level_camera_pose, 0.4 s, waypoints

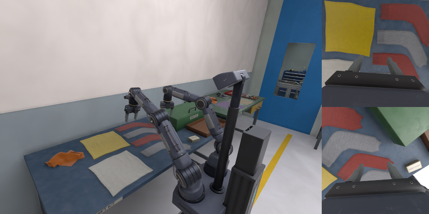R 76 542 1326, 0 100 0, 99 0 12, 70. L -194 523 1172, -16 98 15, 71 0 71, 70. Base. Camera 1523, 2 33 94, 100 -6 0
R519636581500600500599500512070 L451631543484598515571500571070 B500500500

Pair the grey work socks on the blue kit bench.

R516650587500600500600500497065 L447648557479596520571500571065
